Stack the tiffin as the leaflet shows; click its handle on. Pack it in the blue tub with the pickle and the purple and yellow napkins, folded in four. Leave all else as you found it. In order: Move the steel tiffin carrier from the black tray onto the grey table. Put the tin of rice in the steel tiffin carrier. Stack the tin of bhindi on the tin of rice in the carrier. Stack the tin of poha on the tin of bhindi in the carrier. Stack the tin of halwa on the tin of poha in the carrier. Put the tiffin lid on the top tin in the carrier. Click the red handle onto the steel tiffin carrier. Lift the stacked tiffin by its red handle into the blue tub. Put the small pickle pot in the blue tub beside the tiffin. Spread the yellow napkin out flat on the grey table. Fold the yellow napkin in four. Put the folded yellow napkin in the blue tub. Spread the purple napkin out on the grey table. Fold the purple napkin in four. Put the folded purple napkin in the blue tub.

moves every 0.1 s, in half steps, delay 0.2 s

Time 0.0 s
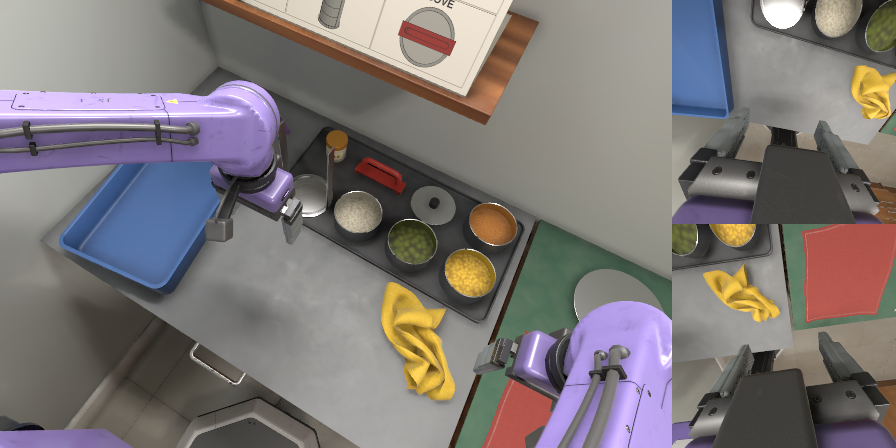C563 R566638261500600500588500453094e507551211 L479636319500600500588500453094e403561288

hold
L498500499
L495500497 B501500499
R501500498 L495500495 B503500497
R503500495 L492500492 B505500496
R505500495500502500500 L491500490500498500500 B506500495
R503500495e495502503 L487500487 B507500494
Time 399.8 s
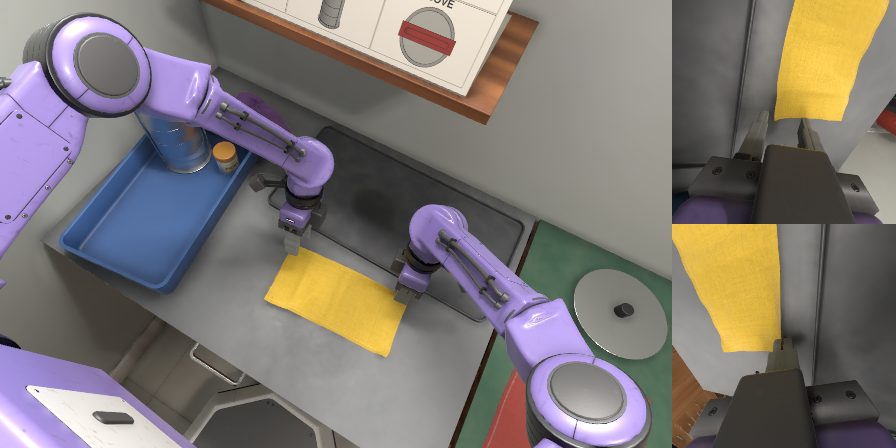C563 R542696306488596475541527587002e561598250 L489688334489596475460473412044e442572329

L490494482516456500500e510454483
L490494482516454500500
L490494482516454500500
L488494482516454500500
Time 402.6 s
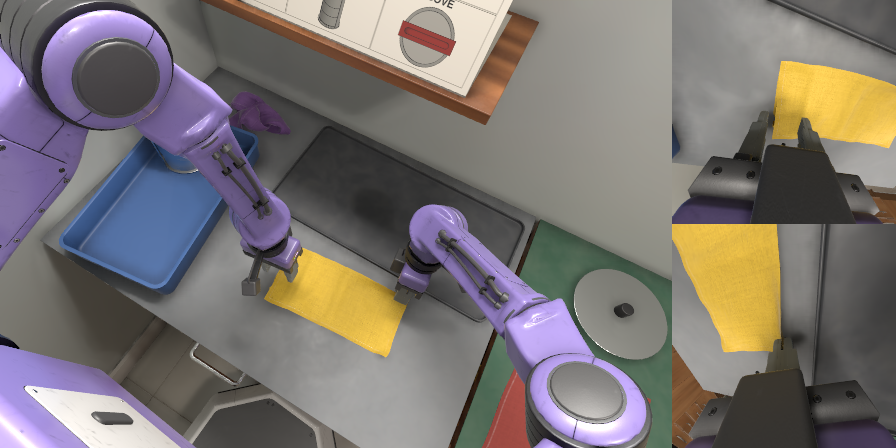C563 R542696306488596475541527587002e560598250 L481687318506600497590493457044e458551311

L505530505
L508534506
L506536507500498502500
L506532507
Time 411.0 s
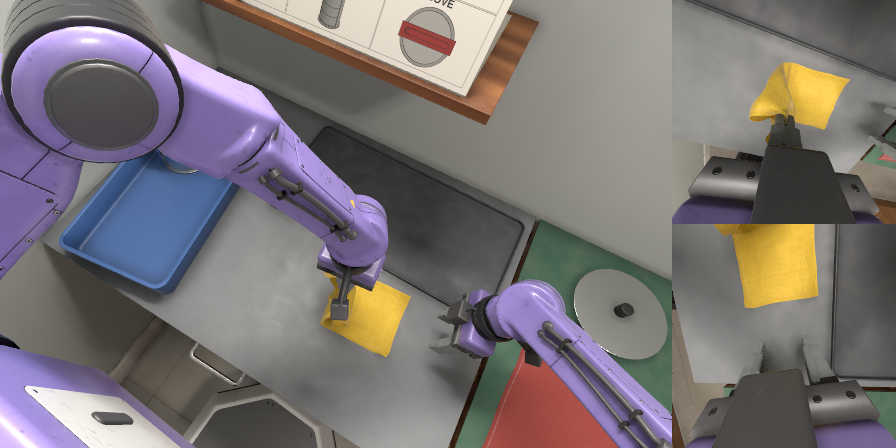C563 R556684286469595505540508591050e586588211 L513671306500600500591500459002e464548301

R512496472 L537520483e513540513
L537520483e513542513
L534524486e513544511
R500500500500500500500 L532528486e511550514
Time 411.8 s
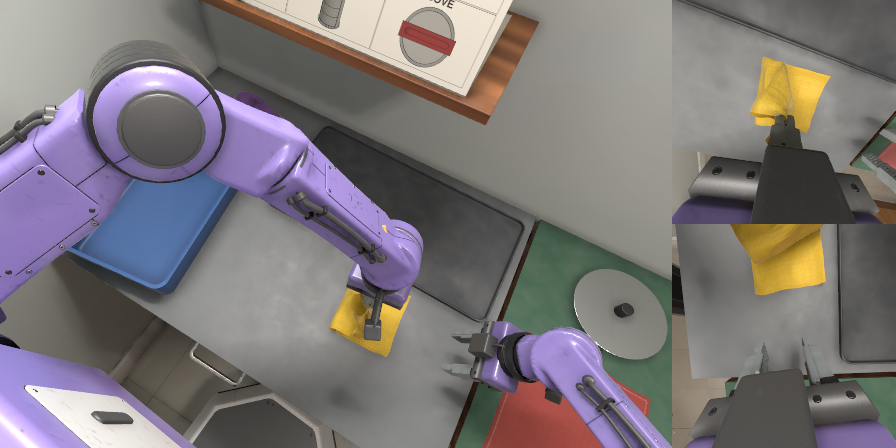C563 R560682277462591517541500591050e587589196 L526678300500600499591500459002e468562305

L522528489e508548506
L517522492e505538505
L511512495e504522501
Le502512501
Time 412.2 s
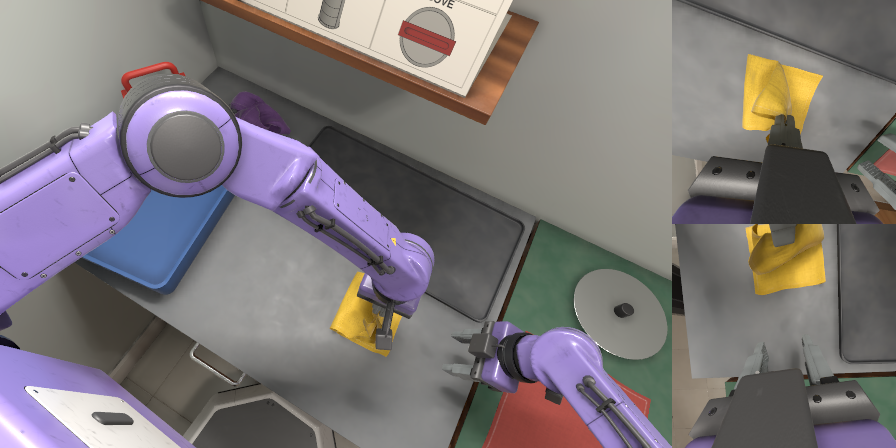C563 R560682277462591517541500591050e587589196 L530683298500600499591500459002e470570307

hold
hold
hold
L500500500
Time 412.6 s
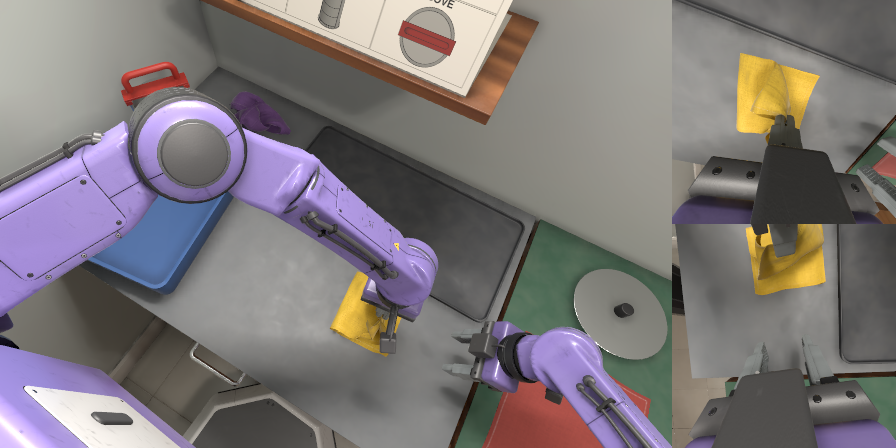C563 R561682277462591517541500591050e587589196 L531685297500600500591499459002e470573307

L501504498502500501500
L507508496503500503500e507518494
L515514492503500505500e509536494
L522520491503500505500e512550491
L524526488503500505500e512556489
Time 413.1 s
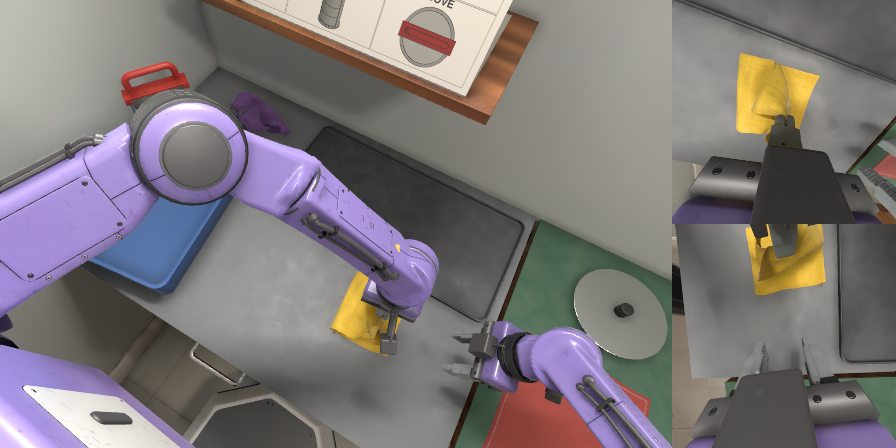C563 R560682277462591517541500591050e587589196 L532686297500600500591500459002e471574306

L524528488503500505500e511564487
L522530489503500505500e509566486
L520532489503500505500e508566482
L517534492503500505500e507562478
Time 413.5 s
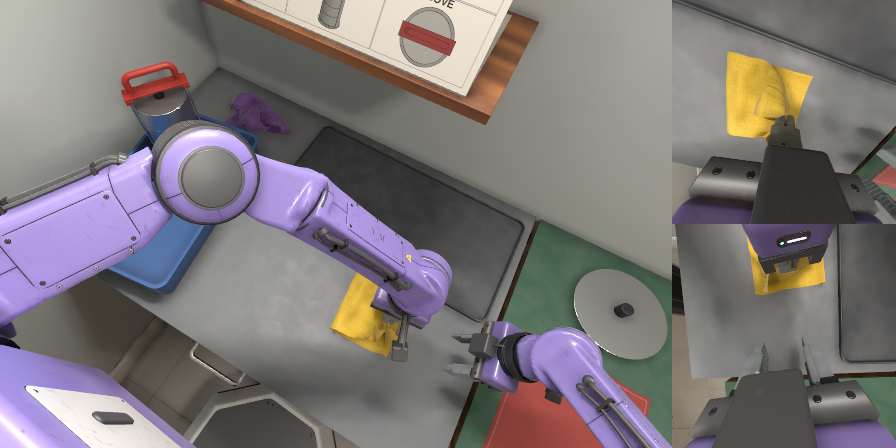C563 R560682277462591517541500591050e587589196 L535689295496600502591504459002e472583305

L513530493e507554480
L509522496503500503500
L505512497
hold
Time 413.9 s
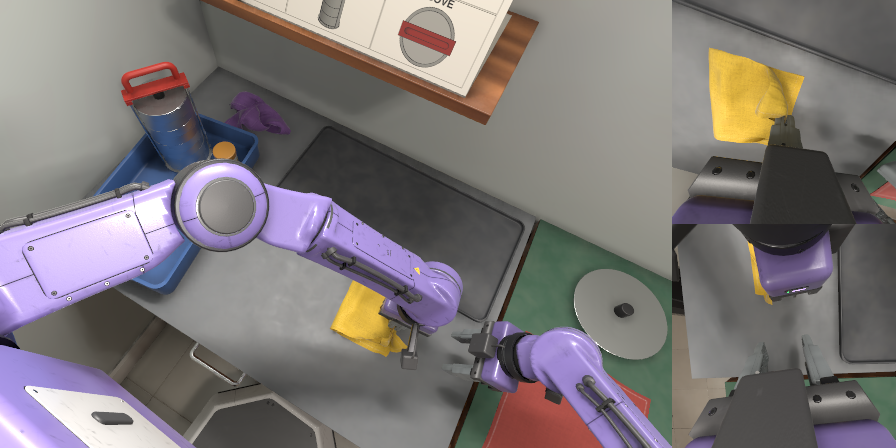C563 R560682277462591517541500591050e587589196 L538695294493600503591508459002e473593302

hold
hold
L500500500500500500516
L502498500e497508503
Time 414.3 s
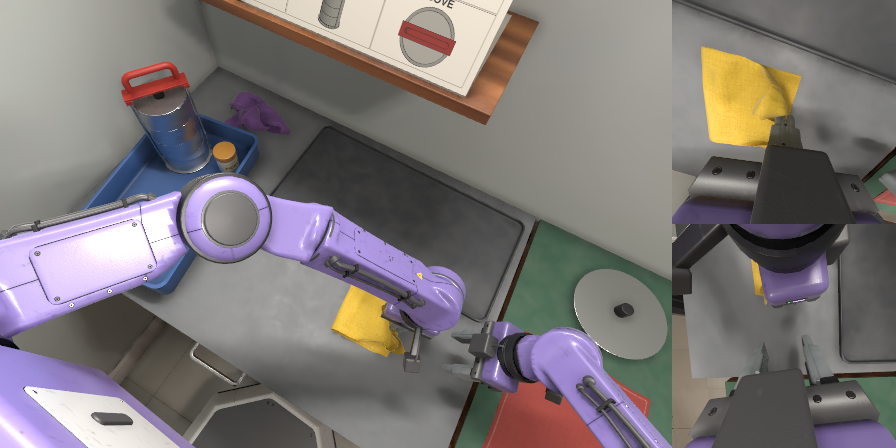C563 R560682277462591517541500591050e587589196 L539696293492600504591509459002e474596300

L502496500e495510505
L502494500e492510508
L502488500e496500507
L502482500500500500506
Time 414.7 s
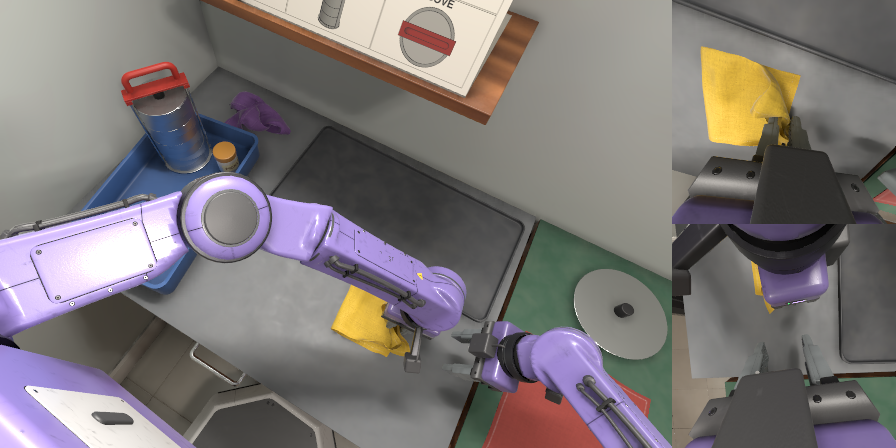C563 R561682277462591517541500591050e587589196 L539696293492600504591509459018e473596300

L502466500
L500456500
L495450503
L485452508498500499521
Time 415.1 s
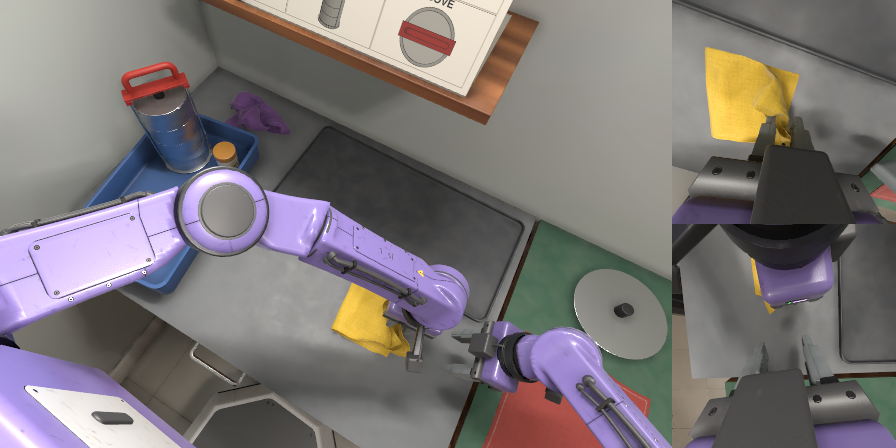C563 R560682277462591517541500591050e587589196 L540693293492600504591509459024e473595302

L467462518497500497500
L451474526497500495500e459458559
R498500500 L438484533497500495500
L432486535494500493500
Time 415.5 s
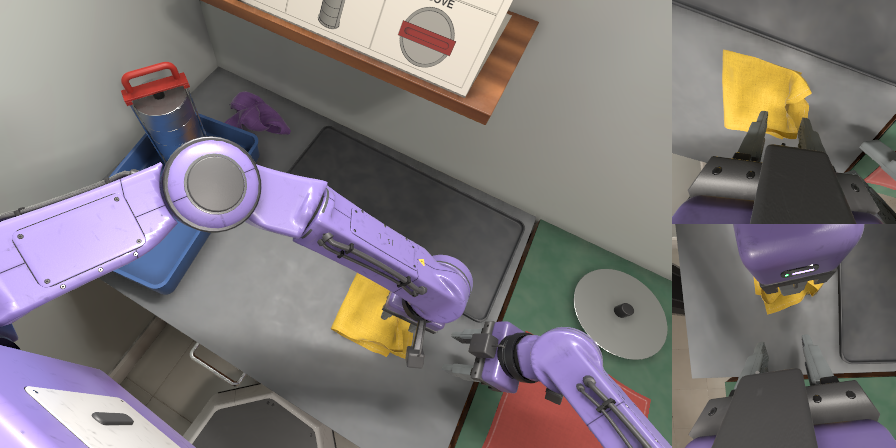C563 R561682277462591517541500591050e587589196 L538685294493600504591508459045e471588307

L431486537494500493500
L433486537e437464554
L440488533497500495500e441474547
L449490527497500497500
